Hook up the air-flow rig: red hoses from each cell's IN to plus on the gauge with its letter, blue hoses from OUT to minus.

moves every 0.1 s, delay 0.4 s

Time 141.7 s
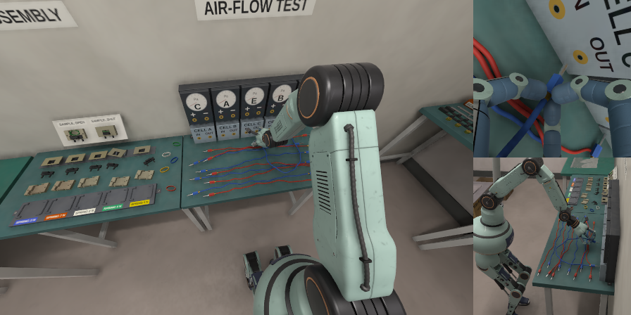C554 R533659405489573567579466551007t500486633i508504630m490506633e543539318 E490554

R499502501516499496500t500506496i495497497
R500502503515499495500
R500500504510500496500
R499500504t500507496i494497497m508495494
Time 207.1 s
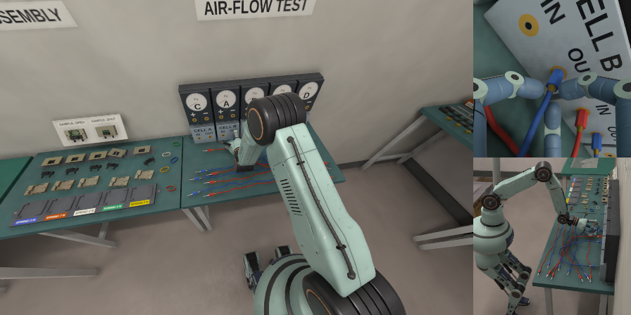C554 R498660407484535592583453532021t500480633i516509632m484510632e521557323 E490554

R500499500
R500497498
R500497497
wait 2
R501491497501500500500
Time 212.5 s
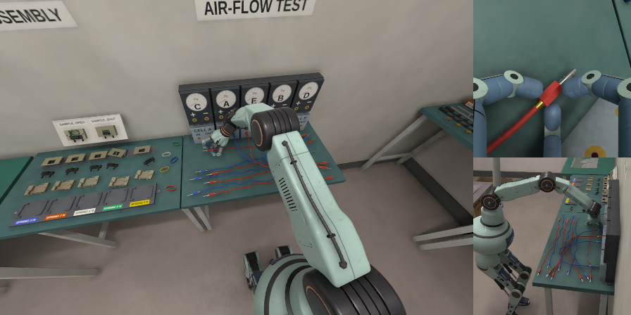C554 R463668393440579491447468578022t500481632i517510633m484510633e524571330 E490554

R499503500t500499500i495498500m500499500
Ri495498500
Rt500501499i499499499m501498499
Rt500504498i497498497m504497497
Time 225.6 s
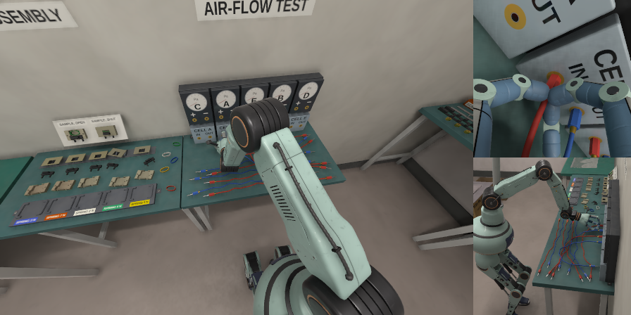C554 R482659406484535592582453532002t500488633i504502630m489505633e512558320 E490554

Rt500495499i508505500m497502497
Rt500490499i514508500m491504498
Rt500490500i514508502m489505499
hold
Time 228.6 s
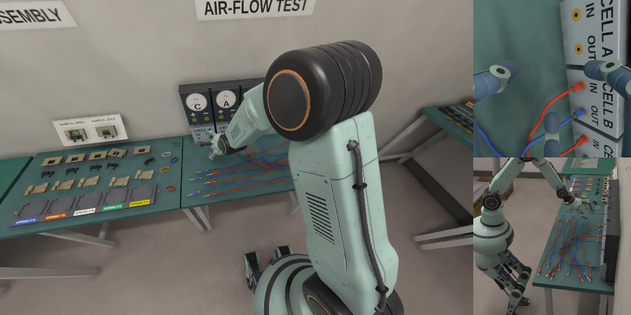C554 R475643378465576555544461581073t500455647i538522647m461522647e525526300 E490554

R484498488495489488500
R483499489496489488500
R483501490497489488500
R484507491497489487500
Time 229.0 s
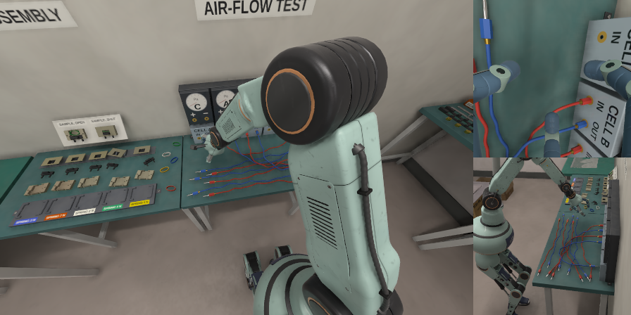C554 R470642371469586542523464591073t500455647i538522647m461522647e524525297 E490554

R486513493496491487500
R491518497496493488500
R496520500497495490500
R498521501498497493500
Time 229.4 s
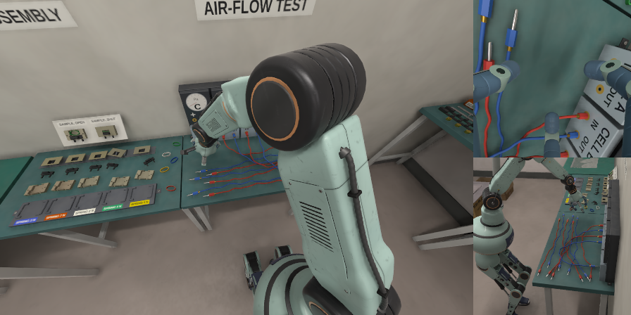C554 R463642366480592532501467594073t500455647i538522647m461522647e518527297 E490554

R499518502498499496500
R500512501
hold
hold
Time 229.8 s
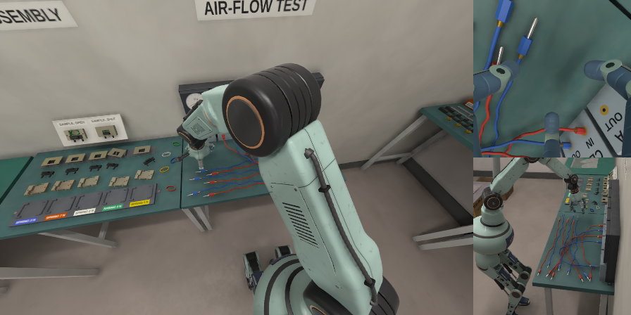C554 R460649364493596525485474595073t500455647i538522647m461522647e511534300 E490554

hold
R497507499
R495514498501500501500
R496518498
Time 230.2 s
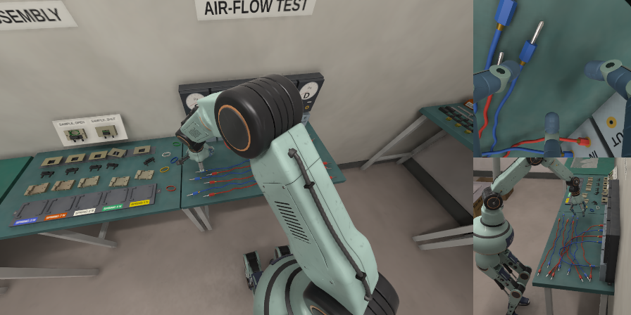C554 R460654365497597524484476596073t500455647i538522647m461522647e508538302 E490554

R498518499
R499515500
R500511501
R499506505
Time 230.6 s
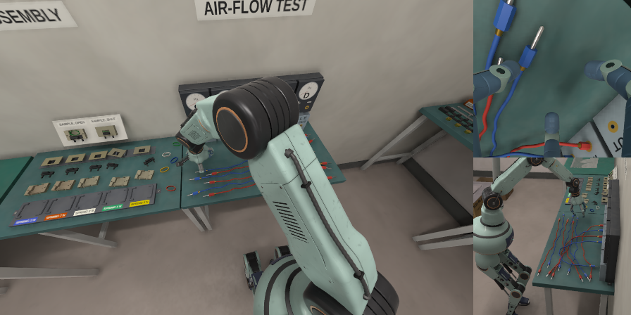C554 R459657364496597524484476596073t500455647i538522647m461522647e507539303 E490554

R498501510499500500500
R498500513
R498500513
R498500512
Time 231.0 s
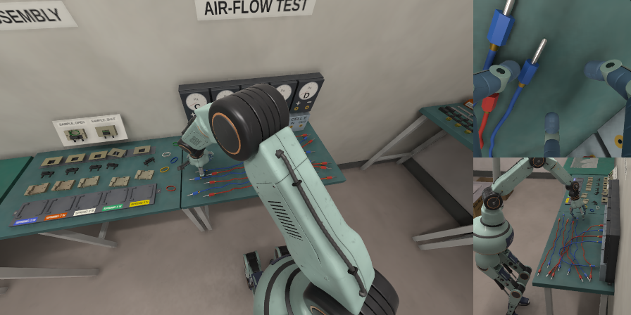C554 R458663364496597525484475595073t500455647i538522647m461522647e505543305 E490554

R498498511
R499491507500498501500
R500484501499496502500t500505496i495497494m505497494
R502483498496493504500t500510492i490494486m511494486
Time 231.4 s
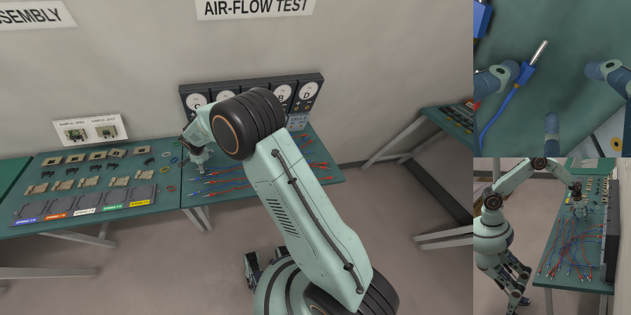C554 R457664369496597523484476596073t500455647i538522647m461522647e505546307 E490554

R503487497493490505500t500512487i490494487
R503491497492488507500t500511489i491495491m509495491
R503493495492488508500t500508494i491495497m509495497
R504497494492488509500t500505498i491495499m509495499
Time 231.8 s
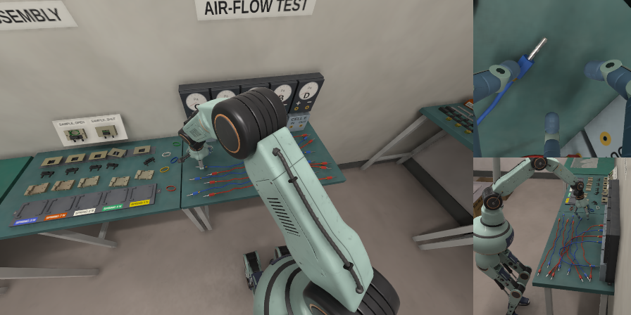C554 R457660372494597523481477595071t500456646i537522646m462522646e506545307 E490554

R505500494493487510500i495497500m505497500
R505502493494487512500t500504500i496498500m503498500
R504503493495489513500t500506500
R505503493497489513500t500500499i497498499m503498499
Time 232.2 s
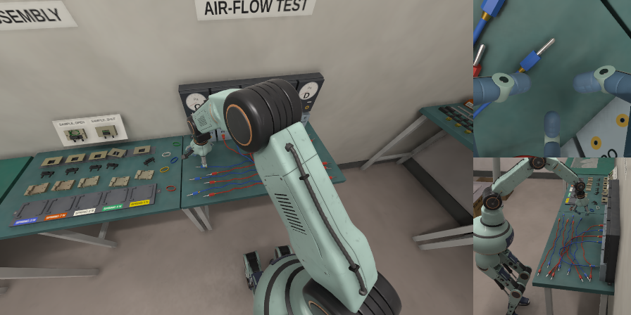C554 R457656369481598510468485593042t500471633i525515633m475515633e511542308 E490554

R505503493498490514500t500500498i495497497m506497497
R505504492499491515500t500500499i499499499m502499499
R505505492501492514500t500504499i497498498m503498498
R505505492502494512500t500503501i503502501m497501501
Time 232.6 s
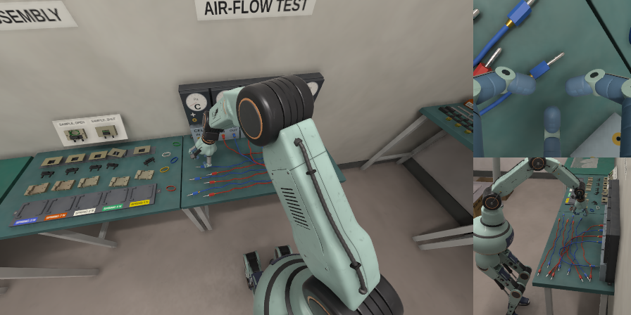C554 R459656366464593496454486587030t500475633i519511633m480511633e516542312 E490554

R504504492502496510500
R503502495501498506500m497502502
hold
hold
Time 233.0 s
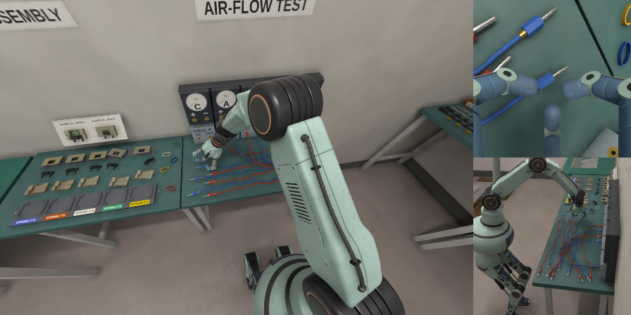C554 R460657363446584489446476581024t500476632i516509631m484509631e521543315 E490554

hold
R496504503500503501500t500502499i499499500m502499499
R492509506501506501500t500504498i496498498m505497497
R490513507501509501500t500502500i499499500m502499499
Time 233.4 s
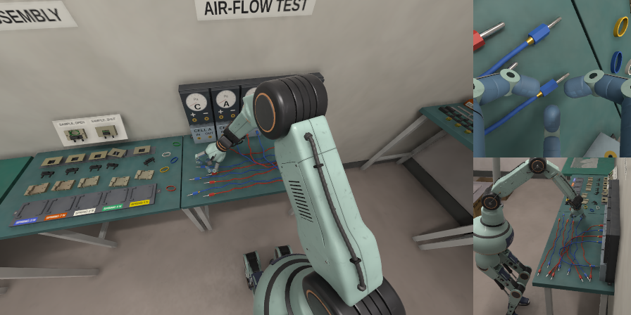C554 R461658361439578489446469578027t500478633i519511632m481511633e523543316 E490554

R491514506501511500500t500503499i497498498m503498498
R495515504500508500500t500498501i501501501m498501501
R498514502499504500500t500501500i498499500m501499500
R500513501499502499500t500499501i501500502m498501502
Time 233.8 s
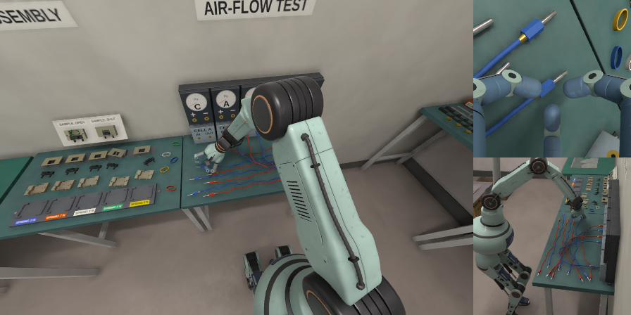C554 R458660363437578493451468581022t500481631i517510631m484509631e522545316 E490554

R500511501
R500506500m499501501
Rt500504501i496498500m504498501
Rt500504501
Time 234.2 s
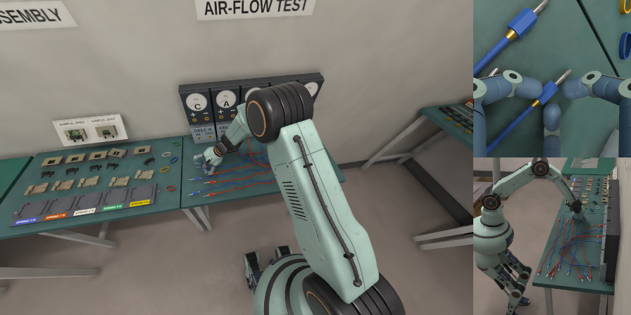C554 R456667364437578499460469586021t500481632i516509631m484509631e520548318 E490554

Rt500504501i495498500
Rt500505500i496498500m504496500
Rt500499500i496498500m500499499
Rt500499500i496497500
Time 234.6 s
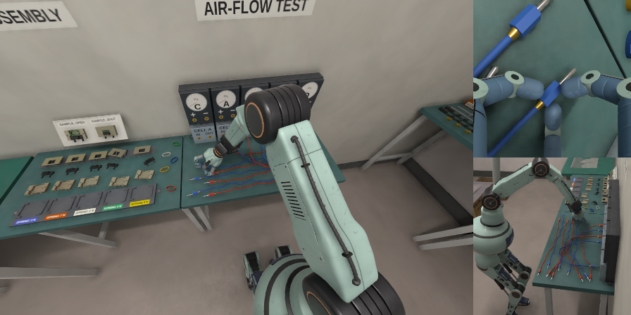C554 R456668364438578499460469586019t500483632i515509633m485510633e519550319 E490554

Ri496497500
Rt500501500i499499499m502498499
Rt500504498i496498497m505496497
Rt500505498
Rt500504498
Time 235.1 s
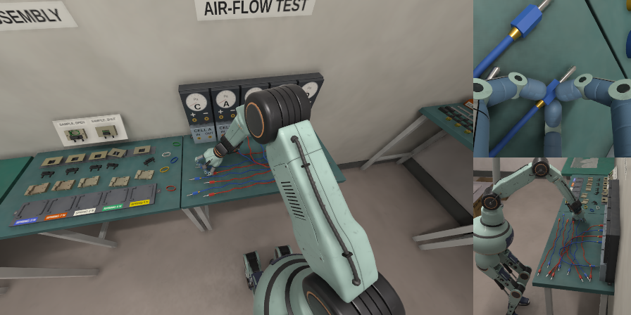C554 R456668364438578499460469586012t500484632i511506633m488508633e519550319 E490554

R499504501
Ri499499500
hold
hold
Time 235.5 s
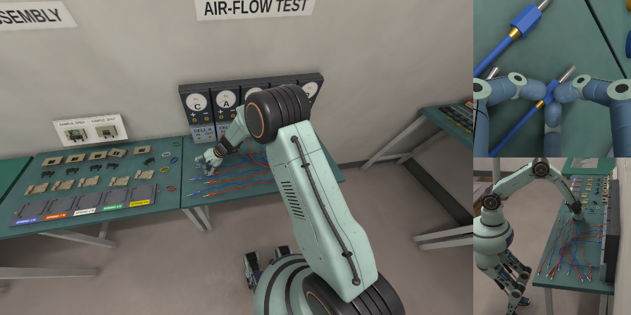C554 R456668364438578499460469586010t500485632i509505631m488508632e519550319 E490554

hold
R499500501i499500501m504495496
R499496501
R499491500
R500488500t500503499i501501501m503495497
R501491500
hold
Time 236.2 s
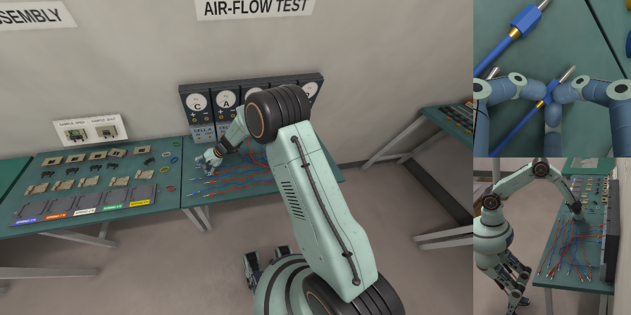C554 R456668364438578499460469586010t500485632i508505630m488508632e519550319 E490554

R500500500t500503498
hold
hold
hold
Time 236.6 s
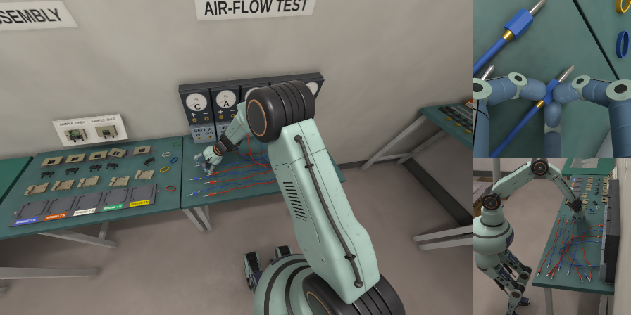C554 R456664364437578499460469586010t500485633i509505631m488508633e520547317 E490554

hold
hold
R500491500501501500500t500504498i499499500m505495496
R500483500501503500500t500506496i497498498m507493494
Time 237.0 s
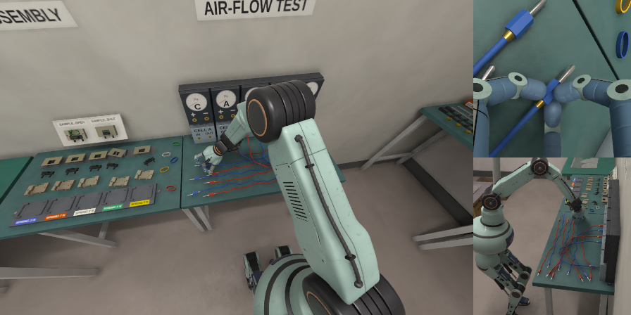C554 R457664364437578499460469586011t500485633i509506632m488508633e520547317 E490554

R501481501500507498500
R503484503500512497500
R505487506500515496500i498498500
R506492507499516495500
R507495509499517496500
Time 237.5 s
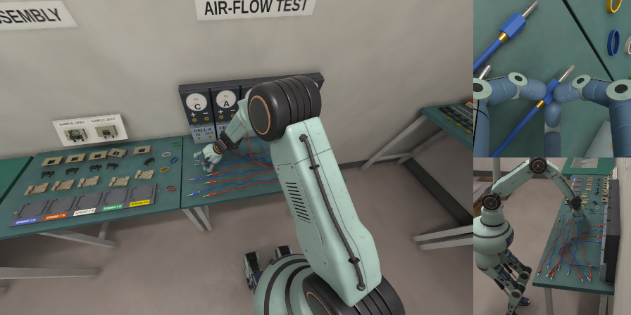C554 R457660364438578502463468587010t500485632i509505631m488508633e521544315 E490554

R507498509499518496500
R507499509499518496500i499500500m507492493
R507500508500517497500
R507500508501518498500
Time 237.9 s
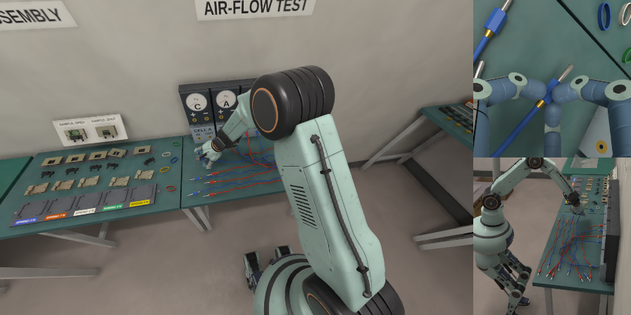C554 R459655367444582514481471594009t500485632i508504631m488508633e522538310 E490554

R506500508501518498500i500500501
R505501508501518499500
R505501509501518499500
R505502509502518500500
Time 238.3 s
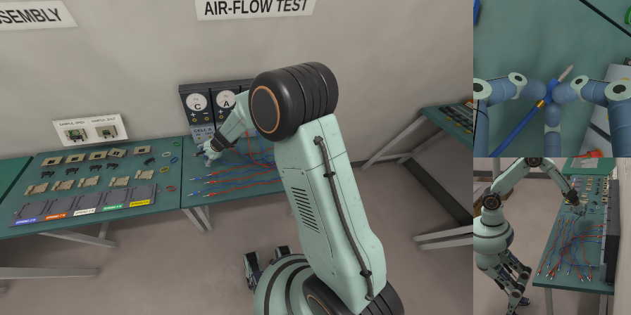C554 R462655372454584527505472596009t500485633i508504631m488508633e521535308 E490554

R504501509502518500500
R503502510503518501500
R502502511504517501500
R501502512504517502500
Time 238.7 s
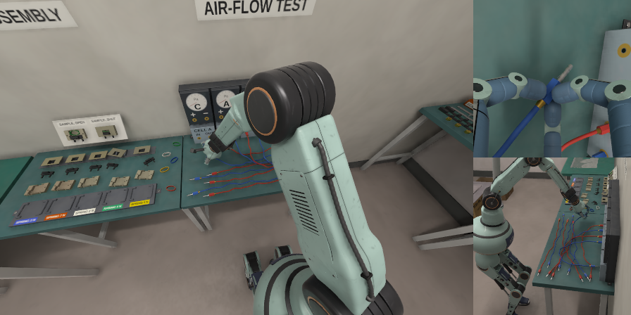C554 R465655376464585539530471591009t500485633i508504631m488508633e519535306 E490554

R500502512505517503500
R499503513505517504500
R498503514506515504500
R498503514506514504500
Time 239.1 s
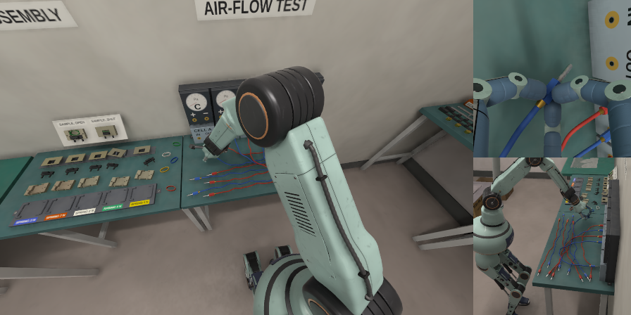C554 R466656381474582551553468579009t500485633i508504631m488508633e516536306 E490554

R497504514505512503500
R497504515504508502500
R497504515503504502500t500507495m508491492
R498503510
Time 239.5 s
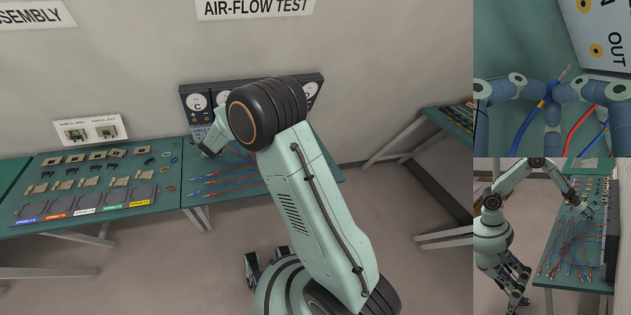C554 R466657387483577562572467561009t500485632i508504631m488508633e512540307 E490554

hold
hold
R500499500
hold
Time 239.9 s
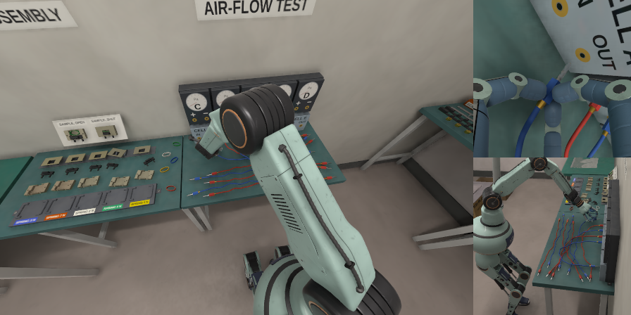C554 R465659393487573567579467551010t500485632i508504632m488508633e509545309 E490554

hold
hold
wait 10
R499500504501505500500
R498501508501509500500t500506496
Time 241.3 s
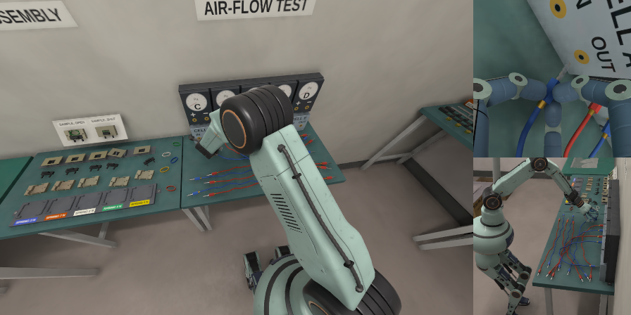C554 R465659394487573567579467551010t500485632i508505632m488508633e509546310 E490554

R497501509501510500500
R498500508501509500500
R499500506500506500500
R499500505
R499500505
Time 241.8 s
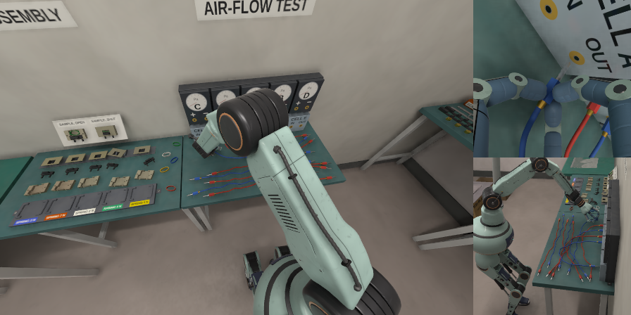C554 R465659396493573568583467544010t500485632i508505632m488508633e507548310 E490554

R499500506501500500500
R499500504506499497500
R499500502510498493500
R498501501512498492500i499500500
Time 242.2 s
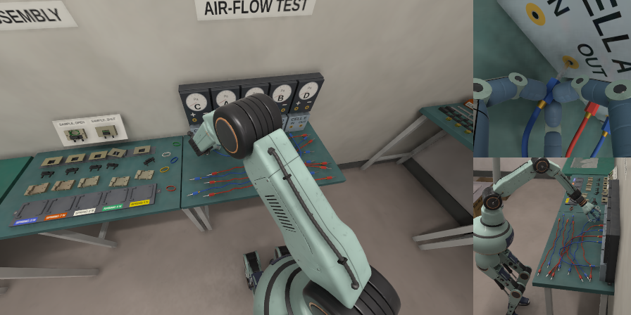C554 R464659399497572569586467538010t500485632i508505632m488508633e505550311 E490554

R498500502514497494500m507491493
R498499502514496495500
R499500502514495496500t500505497i497498496m506493495
R499500503514494498500t500506497i496497496m507493494
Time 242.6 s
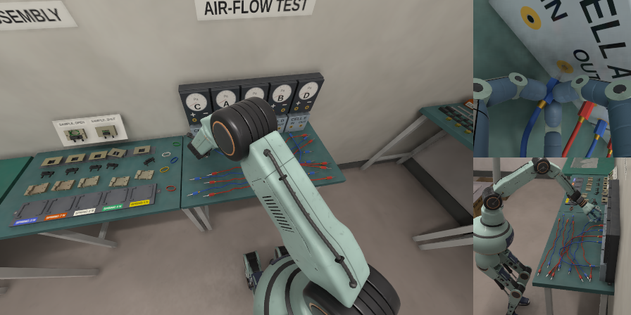C554 R464659401501566575583457536010t500485632i508505632m488508633e503553311 E490554

R499500503513494499500i495497495m508492493
R499500504509496500500t500507496m509491492
R499500504m510490491
R499500506i498499499
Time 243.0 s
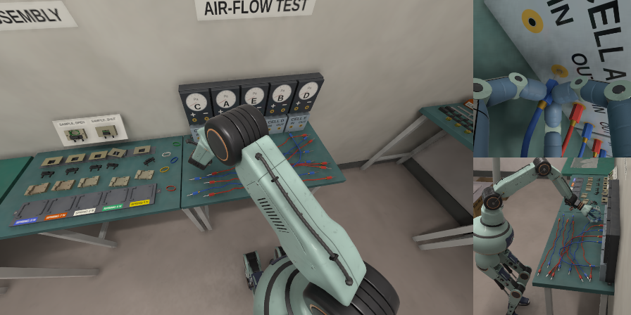C554 R464659401500549587577445531009t500485632i506504630m488508633e500557312 E490554

R499499507
R499499508
R499499508
Ri499500501
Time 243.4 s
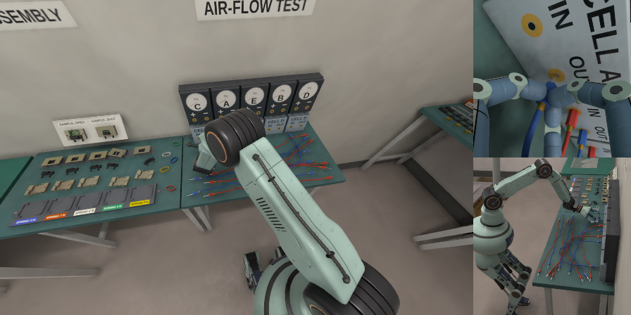C554 R464659402496540591576442529007t500485632i504502628m487508633e499560313 E490554

hold
hold
R500500503
Rt500509494i497498497m513489488
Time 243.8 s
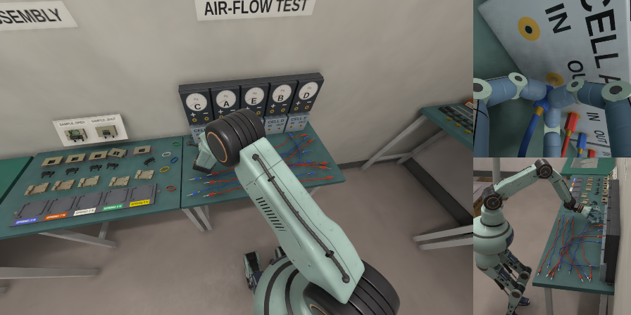C554 R463659404496540591576442529007t500485632i504502628m487508633e499561313 E490554

Rt500513491i492495493m518487483
R500500503
R499499505m518486482
R499499506m518486483
R499499506
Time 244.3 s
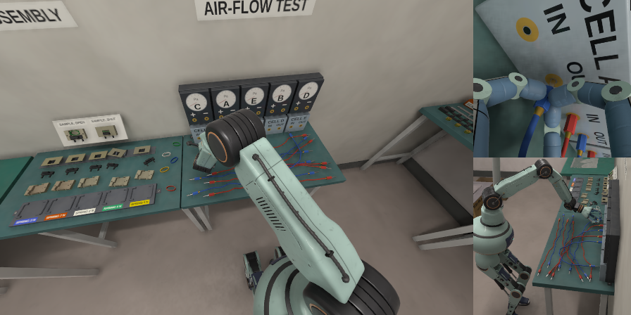C554 R463659404495540591576442529007t500485632i504503629m487508633e499561313 E490554

R499499507
hold
hold
Ri493496496
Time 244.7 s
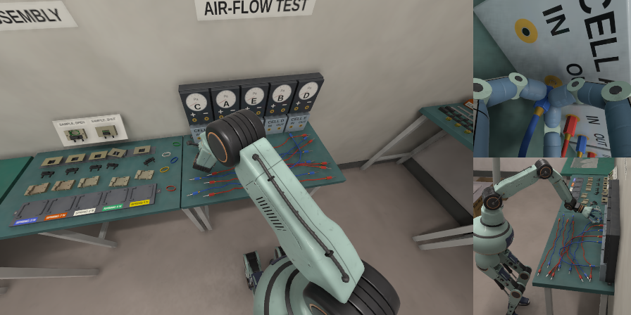C554 R463659405496540591576442529007t500485632i504503628m487508633e499562314 E490554

hold
R500500500500500500500
Ri494496497m519487482
hold
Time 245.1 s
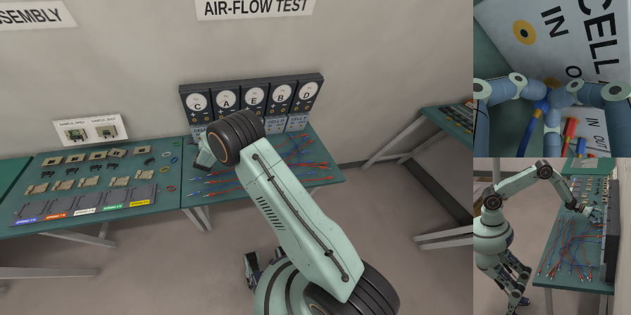C554 R463659406496540591576442529007t500485632i503502627m487507633e500562314 E490554

hold
R500500500
Rt499514490i495496498m519486481
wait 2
Ri496497498m518487482
